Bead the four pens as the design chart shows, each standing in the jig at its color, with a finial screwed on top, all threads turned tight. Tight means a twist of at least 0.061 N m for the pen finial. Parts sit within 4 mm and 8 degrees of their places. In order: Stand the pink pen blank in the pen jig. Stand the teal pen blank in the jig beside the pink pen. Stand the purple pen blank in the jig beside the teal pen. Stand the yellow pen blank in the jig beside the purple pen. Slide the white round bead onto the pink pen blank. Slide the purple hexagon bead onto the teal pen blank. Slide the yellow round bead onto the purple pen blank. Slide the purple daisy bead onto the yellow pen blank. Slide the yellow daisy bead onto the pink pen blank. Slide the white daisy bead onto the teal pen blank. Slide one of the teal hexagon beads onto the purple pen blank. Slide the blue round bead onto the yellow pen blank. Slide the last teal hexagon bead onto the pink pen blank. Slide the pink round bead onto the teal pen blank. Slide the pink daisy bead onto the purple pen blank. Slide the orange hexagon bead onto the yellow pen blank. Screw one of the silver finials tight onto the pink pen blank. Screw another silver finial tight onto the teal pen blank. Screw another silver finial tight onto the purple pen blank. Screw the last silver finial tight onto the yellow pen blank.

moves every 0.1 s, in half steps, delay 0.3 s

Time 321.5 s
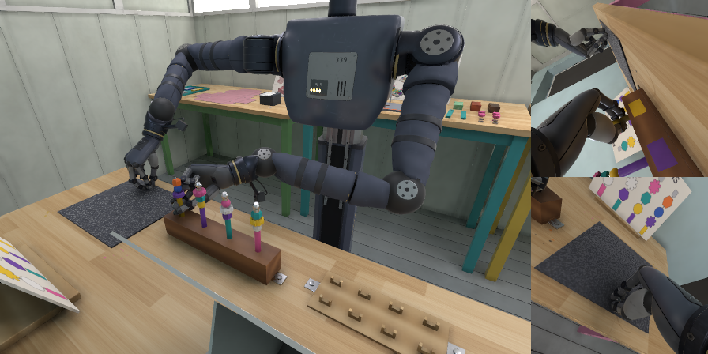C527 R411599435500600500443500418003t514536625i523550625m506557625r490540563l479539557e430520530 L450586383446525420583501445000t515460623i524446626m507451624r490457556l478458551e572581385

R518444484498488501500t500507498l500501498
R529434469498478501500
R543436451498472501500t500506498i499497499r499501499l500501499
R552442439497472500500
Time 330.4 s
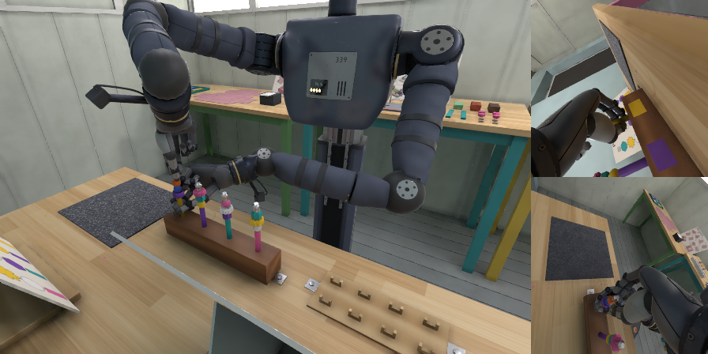C527 R451565385502600494459507591021t515529624i524565625m506565625r490541565l479539560e434493434 L450586383446525420583500444000t515460623i524446625m506451624r490457556l478458551e572580385

R504498505499394508500
R504496505499394508500e467500559 Li492527485m502507496
R502496506498394507500
R501498504498394507500
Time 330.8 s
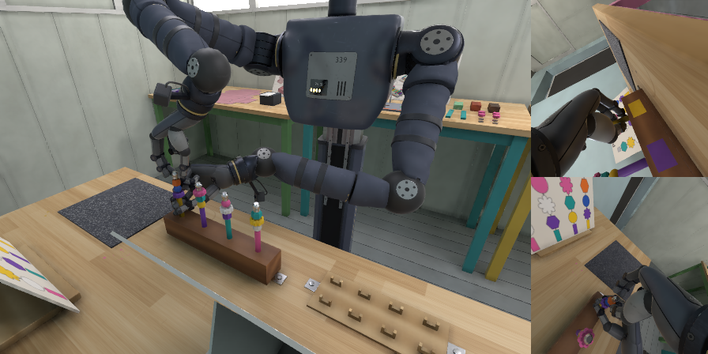C527 R451565385501600494405503532021t515529624i524565625m506565625r490540566l479539560e433487439 L450586383446526420583500444000t514460623i524447626m503452624r490457556l478458551e572580385

R502498506498394507500
R501498504498394507500e456544615
R500496503498396507500
R498498504498404507500
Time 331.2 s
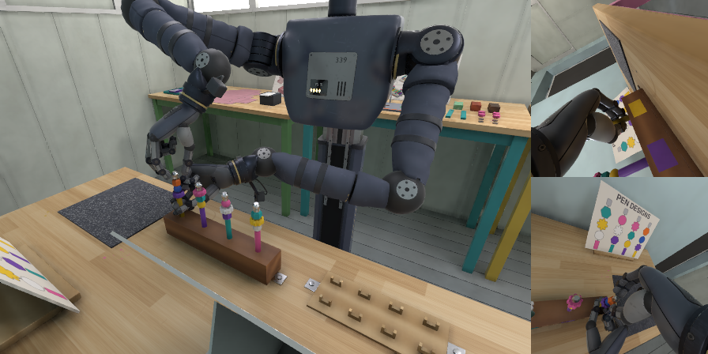C527 R451565386501600494412498452021t515529624i524565625m506565625r490540566l479539560e424488455 L450586383446526420583500444000t515460623i524447626m506452624r490457556l478458551e572580385

R500498503499412506500
R500498503498422504500
R498496501497430502500e496526535
R498496501498448501500
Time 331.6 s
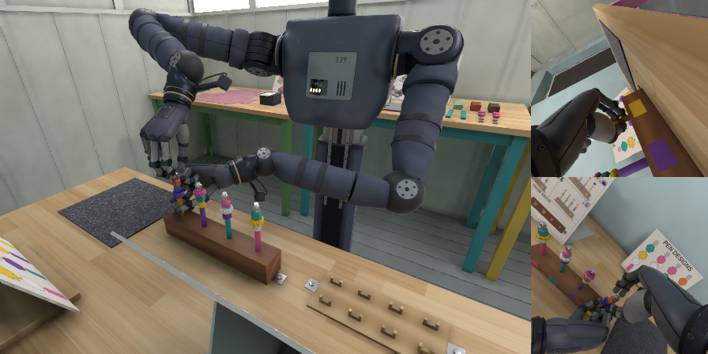C527 R451565386500600494471494404021t515529624i524565625m506565625r490540566l479539560e417496478 L450586383446525420583500444000t515460623i524447626m506452624r490457556l478458551e572580385

R500498500498476501500
R501498502
R502498503500500500500
hold
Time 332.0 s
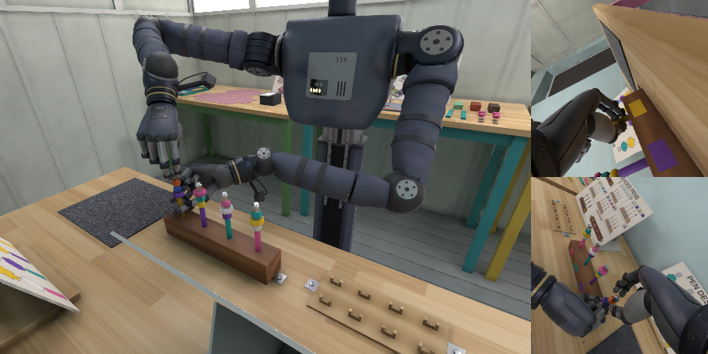C527 R450565386500600493515493401021t515529624i524565625m506565625r490540566l479539560e416500485 L450586383446525420583500444000t515460623i524447626m506452624r490457556l478458551e572580385

hold
hold
hold
R504496505
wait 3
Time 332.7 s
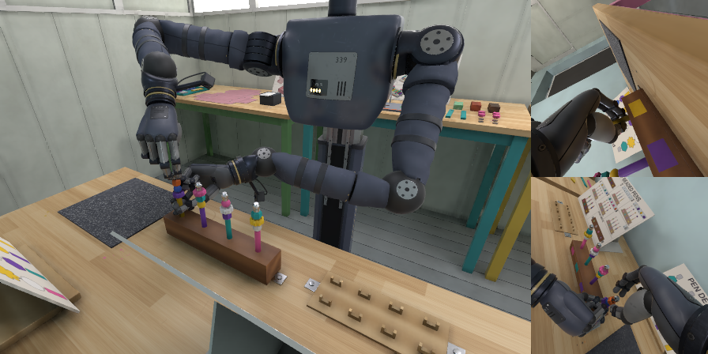C527 R450565386500600493517493402021t515529624i524565625m506565625r490540566l479539560e416500486 L450586383446525420583501444000t515460623i524447626m506452624r490457556l478458551e572580385

R504498502500502500500t500505500i500496500m500496500
R503500500500506497500
Rt500505500i500496500m500496500
Rt500504500i500496500m500496500
Rt500504500i500496500m500496500
